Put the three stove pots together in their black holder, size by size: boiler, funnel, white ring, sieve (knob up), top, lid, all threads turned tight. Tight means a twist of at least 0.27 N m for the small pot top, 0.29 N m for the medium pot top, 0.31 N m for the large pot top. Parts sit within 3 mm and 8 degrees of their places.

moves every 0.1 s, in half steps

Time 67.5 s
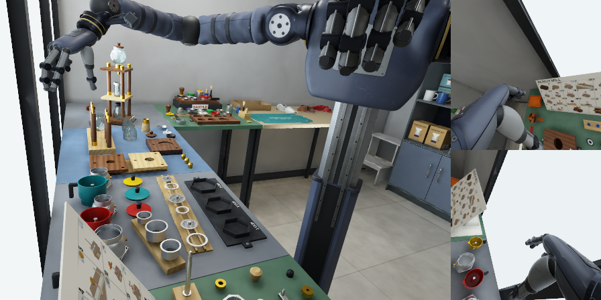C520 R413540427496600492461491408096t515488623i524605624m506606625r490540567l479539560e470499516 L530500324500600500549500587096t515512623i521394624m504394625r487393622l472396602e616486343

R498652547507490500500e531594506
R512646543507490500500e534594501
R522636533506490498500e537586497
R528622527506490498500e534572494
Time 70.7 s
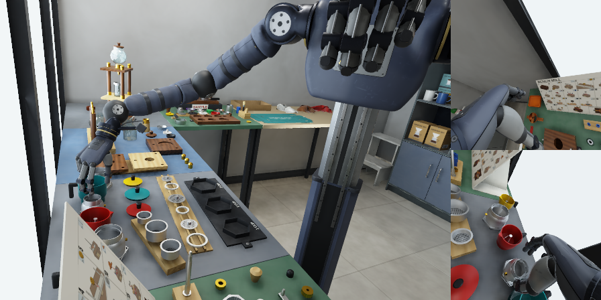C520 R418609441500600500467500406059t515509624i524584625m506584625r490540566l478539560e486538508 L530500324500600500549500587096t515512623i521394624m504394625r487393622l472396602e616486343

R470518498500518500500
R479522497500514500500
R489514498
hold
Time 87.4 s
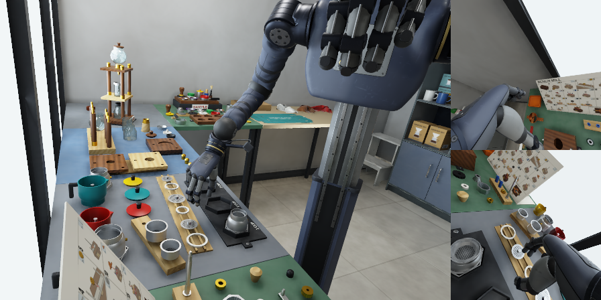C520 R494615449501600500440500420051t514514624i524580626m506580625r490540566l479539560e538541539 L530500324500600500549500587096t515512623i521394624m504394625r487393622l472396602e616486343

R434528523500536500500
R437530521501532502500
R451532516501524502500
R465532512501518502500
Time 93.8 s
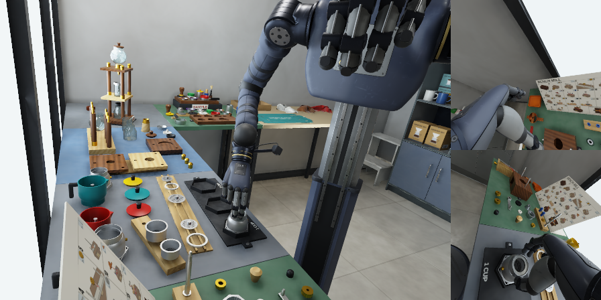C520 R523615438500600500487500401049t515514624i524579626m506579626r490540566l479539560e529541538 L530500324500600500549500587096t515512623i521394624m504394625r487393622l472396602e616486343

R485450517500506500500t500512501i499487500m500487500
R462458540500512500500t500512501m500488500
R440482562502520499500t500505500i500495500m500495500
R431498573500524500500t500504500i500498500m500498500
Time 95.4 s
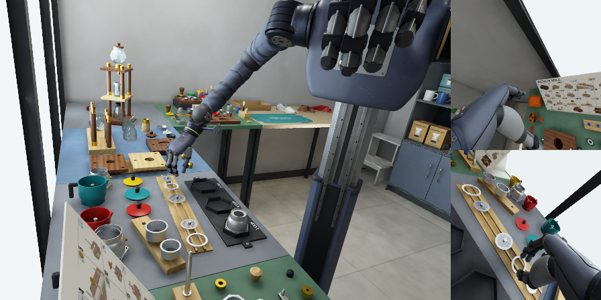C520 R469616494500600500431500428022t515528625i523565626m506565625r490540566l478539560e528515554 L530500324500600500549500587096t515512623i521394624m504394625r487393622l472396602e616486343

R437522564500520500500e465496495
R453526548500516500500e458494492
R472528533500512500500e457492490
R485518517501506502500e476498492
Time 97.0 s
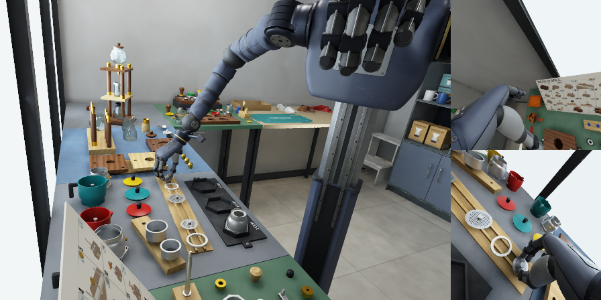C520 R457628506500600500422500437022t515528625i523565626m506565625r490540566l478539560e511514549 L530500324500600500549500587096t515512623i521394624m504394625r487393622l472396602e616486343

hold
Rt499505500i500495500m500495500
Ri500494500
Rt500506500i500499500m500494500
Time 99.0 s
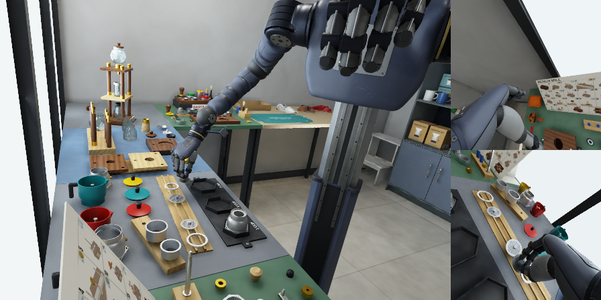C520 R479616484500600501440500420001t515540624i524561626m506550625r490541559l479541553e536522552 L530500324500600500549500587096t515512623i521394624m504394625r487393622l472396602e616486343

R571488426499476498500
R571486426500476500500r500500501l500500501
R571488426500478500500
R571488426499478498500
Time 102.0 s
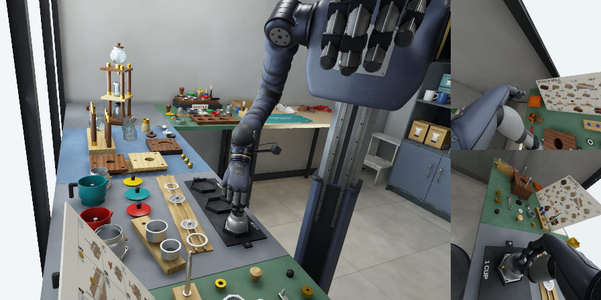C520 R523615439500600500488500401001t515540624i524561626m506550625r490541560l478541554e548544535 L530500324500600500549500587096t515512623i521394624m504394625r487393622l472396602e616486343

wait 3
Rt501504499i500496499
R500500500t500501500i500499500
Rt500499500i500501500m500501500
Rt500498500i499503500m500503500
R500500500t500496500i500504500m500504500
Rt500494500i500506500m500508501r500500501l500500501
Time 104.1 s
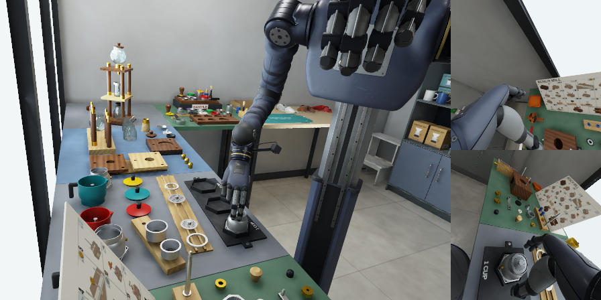C520 R522613439500600500488500401082t515498625i523595625m506596625r490541565l478539560e547544535 L530500324500600500549500587096t515512623i521394624m504394625r487393622l472396602e616486343

R479452483500502500500
R453460462500504500500
R429476444500506500500
R419490437500506500500
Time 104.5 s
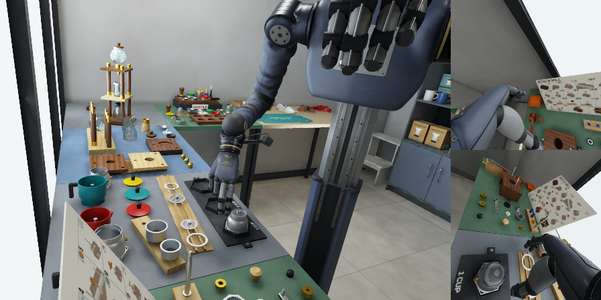C520 R511606430500600500484500401082t515499625i523595625m506596625r490540566l478539560e540549530 L530500324500600500549500587096t515512623i521394624m504394625r487393622l472396602e616486343

R418500435500506500500
R419502437500508500500e448538429
R419502437500508500500e451532427
R420502435500508500500e448526426
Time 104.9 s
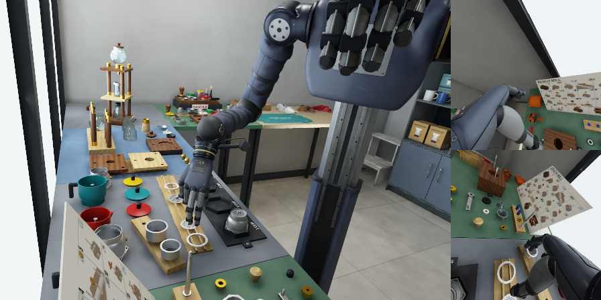C520 R493607415500600500479500402082t515499625i523595625m506596625r490540566l478539560e528558515 L530500324500600500549500587096t515512623i521394624m504394625r487393622l472396602e616486343

R419502437500506500500e446520428
R419504437498506501500
R419504437498508501500
R419502437500508500500
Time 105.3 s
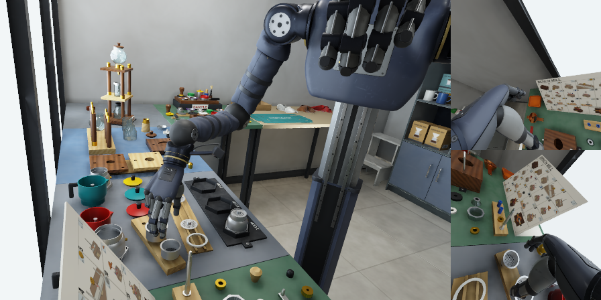C520 R477608403501600500475500403082t515499625i523595625m506596625r490540566l478539560e516561498 L530500324500600500549500587096t515512623i521394624m504394625r487393622l472396602e616486343

R419502437500506500500
R422502437499506503500
R422502437499508503500
R420502435498508501500
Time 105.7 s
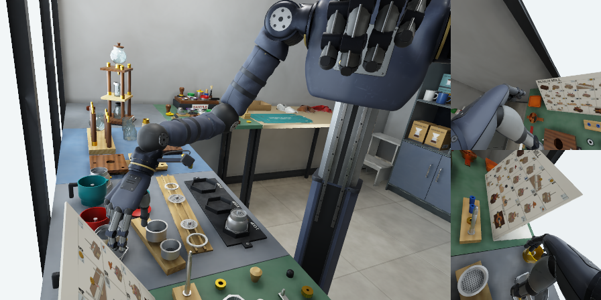C520 R460608389500600500470501405082t515499625i523595625m506596625r490540566l478539560e506559480 L530500324500600500549500587096t515512623i521394624m504394625r487393622l472396602e616486343

R420504435498506501500
R423508439500506500500
R432512445500506500500
R449520460
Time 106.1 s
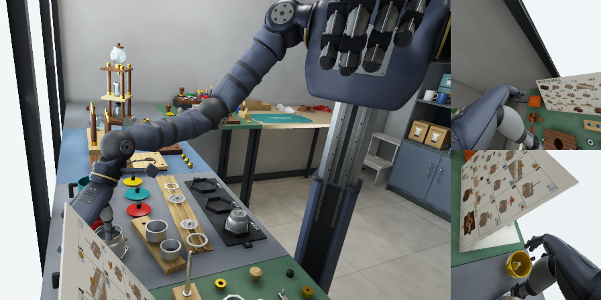C520 R441610375501600500465501406082t515499625i523595625m506596625r490540566l478539560e497552461 L530500324500600500549500587096t515512623i521394624m504394625r487393622l472396602e616486343

R466522475499504503500
R485514488
hold
hold
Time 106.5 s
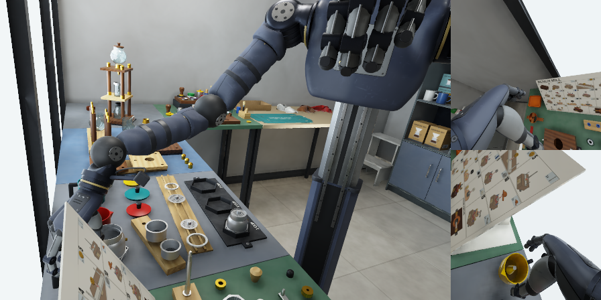C520 R438613372500600500464500407082t515499625i523595625m506596625r490540566l478539560e495548455 L530500324500600500549500587096t515512623i521394624m504394625r487393622l472396602e616486343

hold
R504520502
R505538504
R504540502
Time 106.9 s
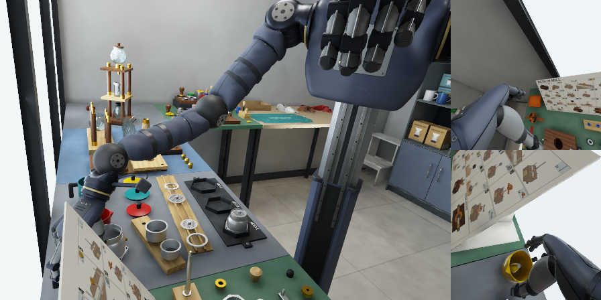C520 R439617373500600500464500407082t515499625i523595625m506596625r490540566l478539560e495549454 L530500324500600500549500587096t515512623i521394624m504394625r487393622l472396602e616486343

R500532500
R502518499
hold
hold
hold
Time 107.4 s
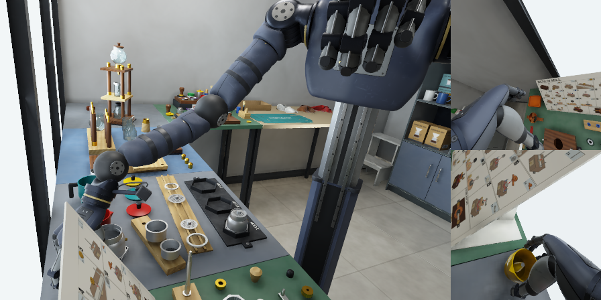C520 R439621373500600500464500407082t515499625i523595625m506596625r490540566l478539560e496548452 L530500324500600500549500587096t515512623i521394624m504394625r487393622l472396602e616486343

Rt500507499i500491500m500491500
Rt500511499i500488500m500487500
Rt500511500i500488500m500488500
Rt500512500i500488500m500488500
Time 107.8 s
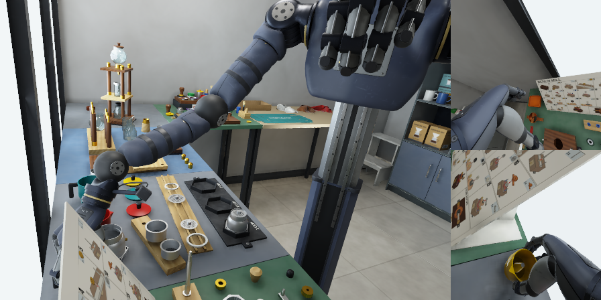C520 R439622373500600500464500407063t515507624i523584625m506585625r490540566l478539560e496548452 L530500324500600500549500587096t515512623i521394624m504394625r487393622l472396602e616486343

Rt500508500i500498500m500498500
Rt502524498i499491500m500492499r500500498l501501498
Rt503539492i499485498m500485496r500500497
Rt503541491i499481498m500482496l501501497
R501484502500498500500t503542490i499478497m499479495r500500497
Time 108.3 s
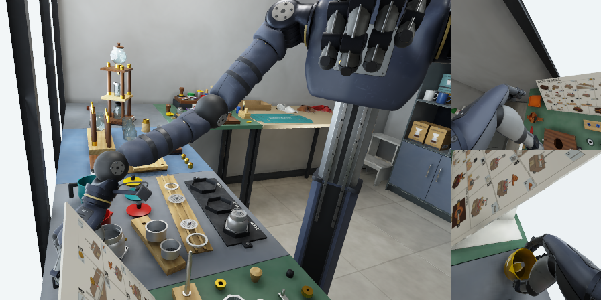C520 R439621373500600500464500407059t515510624i524584625m506585625r490540563l479540557e496548452 L530500324500600500549500587096t515512623i521394624m504394625r487393622l472396602e616486343

R505454504500494500500i498478497m499478495r500500497l501500498
R517432515500478500500l500500498
R542428534500452500500r500500497l500500498
R565442550500426500500
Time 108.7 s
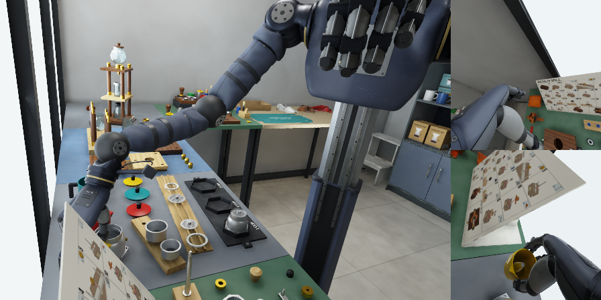C520 R444610376500600500481500402059t515510625i523583626m506584625r490540560l479540555e494550462 L530500324500600500549500587096t515512623i521394624m504394625r487393622l472396602e616486343

R576464560499410498500r500501497l500501498
R581482563499402498500e487496545
R584490564501400497500
R587492565501400497500r500501498l500501498
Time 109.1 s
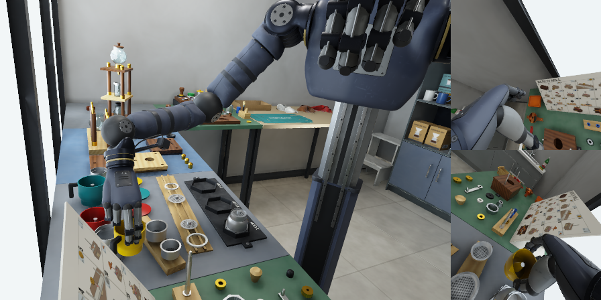C520 R459604388499600500541500409059t515510625i523583626m506584625r490541558l478541553e491550473 L530500324500600500549500587096t515512623i521394624m504394625r487393622l472396602e616486343

R585492566499400498500
R585494566499400498500
R585492566502400499500r499502499
R585492566502400499500
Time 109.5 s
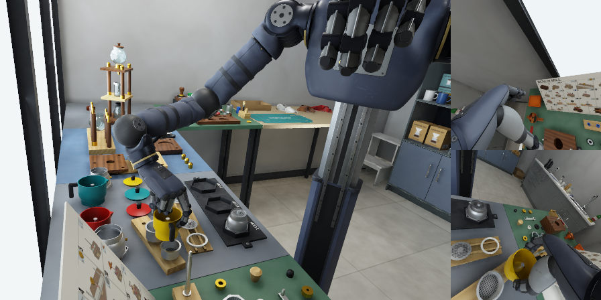C520 R479603404499600500595501469059t515510625i523583626m506584625r490542556l478542551e489548478 L530500324500600500549500587096t515512623i521394624m504394625r487393622l472396602e616486343

R584492564502400499500
R584492564502400499500e469472511
R587492565502400499500e452454508
R585494566501400497500e452452496
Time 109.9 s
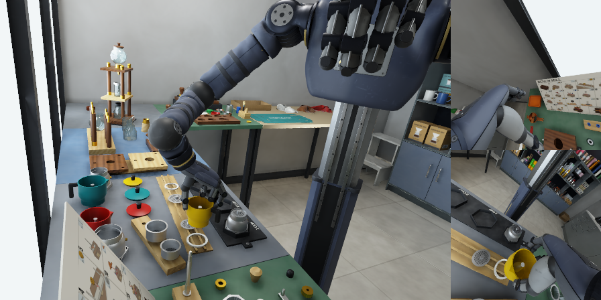C520 R498601418498600499591502542059t515510625i523583626m506584625r490543556l478542551e483543480 L530500324500600500549500587096t515512623i521394624m504394625r487393622l472396602e616486343

R585494566502400496500e459454482
R583494567502402499500e467460469
R581498563502404499500e479472458
R570506554502418499500e491486455
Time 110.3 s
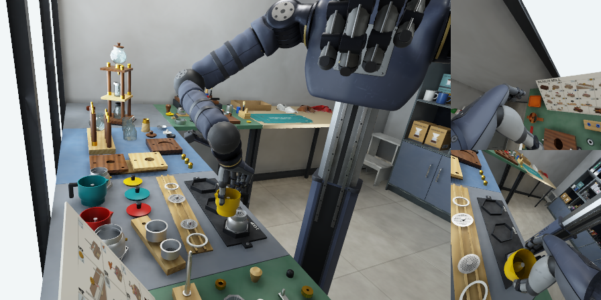C520 R516600432499600499539501592059t515510625i523583626m506584625r490543556l478542551e476535475 L530500324500600500549500587096t515512623i521394624m504394625r487393622l472396602e616486343

R553516539502440499500e498494458
R530516523502464499500e500496468
R511508509502484499500e502498484
Re499498496
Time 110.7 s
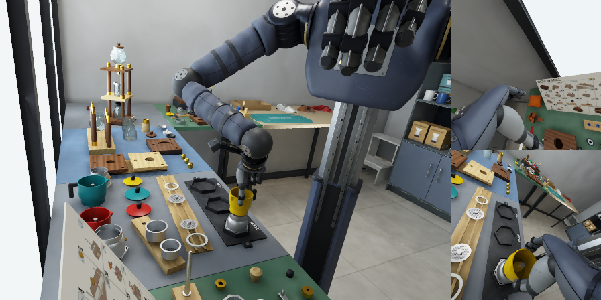C520 R523603438500600500509500600059t515510625i523583626m506584625r490543556l478542551e476534468 L530500324500600500549500587096t515512623i521394624m504394625r487393622l472396602e616486343

hold
hold
R501502502
R502504503t502542489
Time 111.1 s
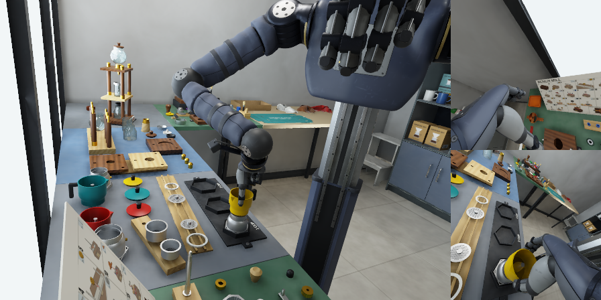C520 R523603438500600500509500600059t515510625i523583626m506584625r490543556l478542551e476534468 L530500324500600500549500587096t515512623i521394624m504394625r487393622l472396602e616486343

R501506504
R499508503
R500510500
R500508500
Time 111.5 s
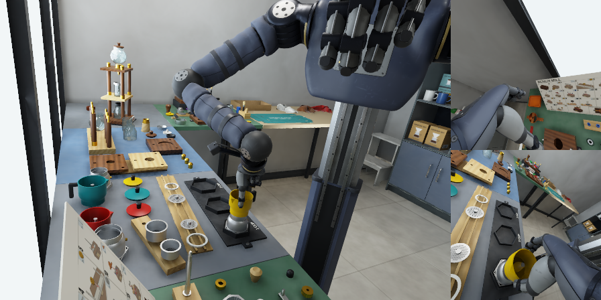C520 R523605438500600500509500600059t514510624i523583626m506584625r490543556l478542551e477534468 L530500324500600500549500587096t515512623i521394624m504394625r487393622l472396602e616486343

R500508500
R500510500
R501510502
R501508502
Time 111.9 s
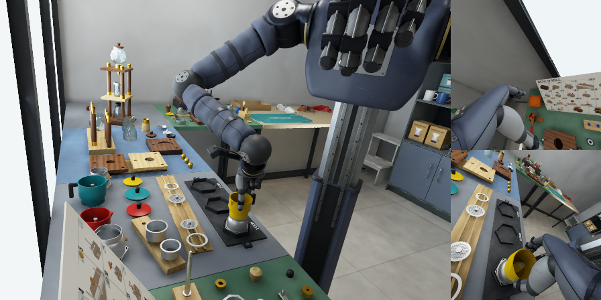C520 R523607438500600500509500600059t514510624i523583626m506584625r490543556l478542551e477535468 L530500324500600500549500587096t515512623i521394624m504394625r487393622l472396602e616486343

R501506502
R501498502
hold
hold
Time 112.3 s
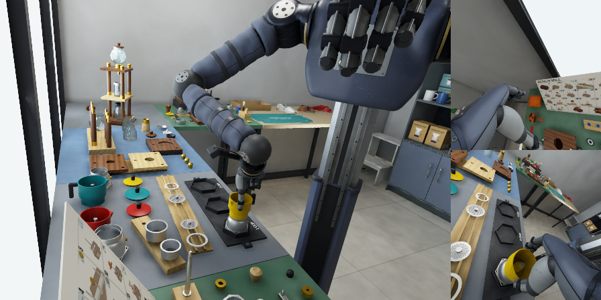C520 R523607438500600500509500600059t514510624i523583626m506584625r490543556l478542551e477535468 L530500324500600500549500587096t515512623i521394624m504394625r487393622l472396602e616486343

hold
hold
hold
R503500501500544500500
R503500501500588500500
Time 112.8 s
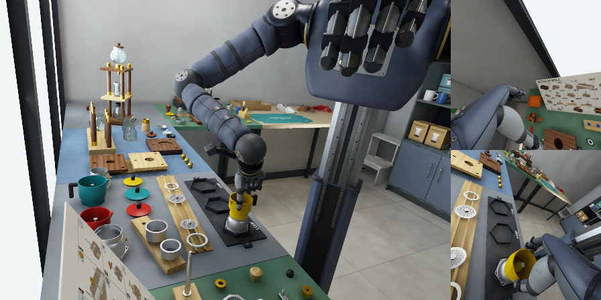C520 R524607438500600500531500595059t514510624i524583626m506584625r490543556l478542551e477535471 L530500324500600500549500587096t515512623i521394624m504394625r487393622l472396602e616486343

R501500502500604500500
R501500502499604498500
R501500502499606498500
R502500499500606500500
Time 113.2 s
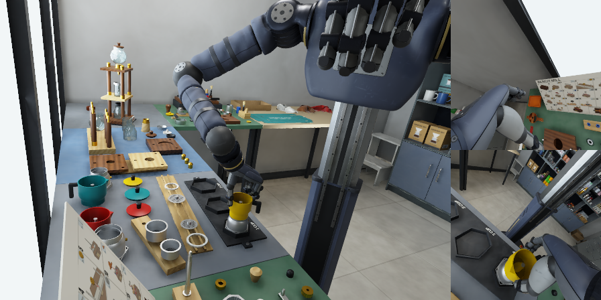C520 R523607438500600500589500545059t513510624i524583626m506584625r490543556l478542551e474531487 L530500324500600500549500587096t515512623i521394624m504394625r487393622l472396602e616486343

R502500499500606500500
R502500499499606498500t505541489
R502500499499606498500
R500500500497602499500
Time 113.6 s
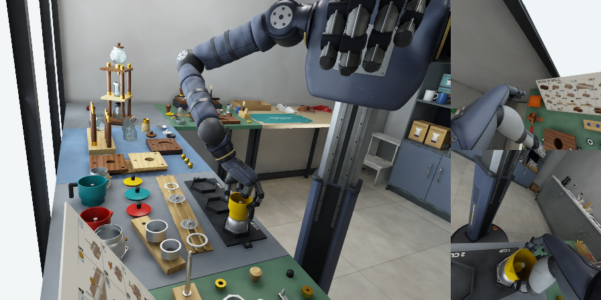C520 R524607438500600501595500468059t513510624i524583626m506584625r490543556l478542551e473522504 L530500324500600500549500587096t515512623i521394624m504394625r487393622l472396602e616486343

R500500500498590501500
R502500499498578501500e515484548
R502500499498572501500t506541490
R502500499500570500500
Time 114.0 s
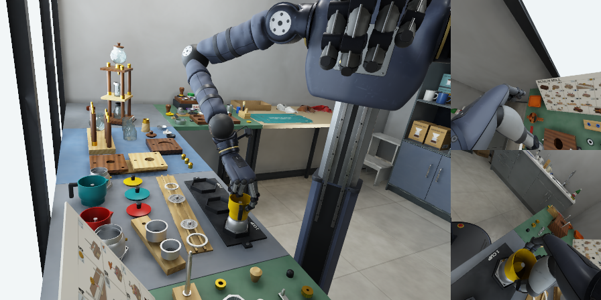C520 R524607438500600500561500421059t514510624i523583626m506584625r490543556l478542551e476518515 L530500324500600500549500587096t515512623i521394624m504394625r487393622l472396602e616485343

R502500499499570498500e561532565
R503500498497572499500
R503500498498582501500
R500500500501590502500e667576580
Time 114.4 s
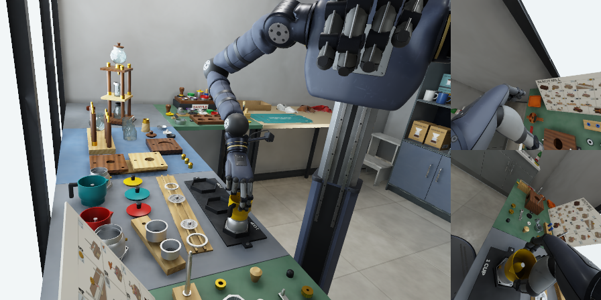C520 R524607438501600500508500400059t515509624i523583626m506584625r490543556l478542551e495527531 L530500324500600500549500587096t515512623i521394624m504394625r487393622l472396602e616486343

R498500501501564502500e621550547
R500500500501526502500
hold
R497500499500502500500
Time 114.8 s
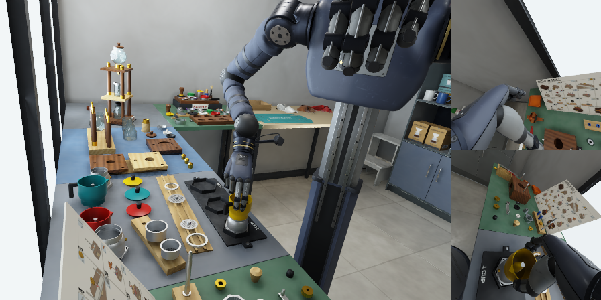C520 R523607438500600500489500401059t515509624i523583626m506584625r490543556l478542551e510534537 L530500324500600500549500587096t515512623i521394624m504394625r487393622l472396602e616486343

hold
hold
R503500501t502534493i499483498m500483496
Rt501513499i499494500m500493499
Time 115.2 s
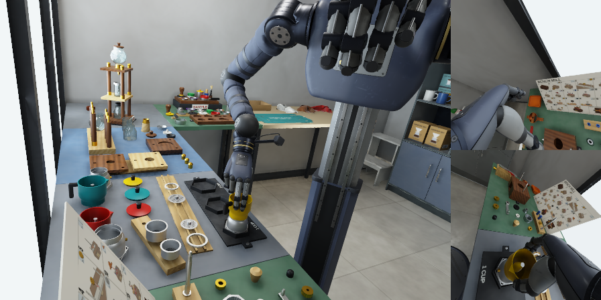C520 R523607438500600500488500401059t515509624i523583626m506584625r490543556l478542551e510534537 L530500324500600500549500587096t515512623i521394624m504394625r487393622l472396602e616486343

Rt500499500i500501500m500501500
Rt500498500i500502500m500502500
Rt500497500i500503500m500503500
Rt500497500i500503500m500504500
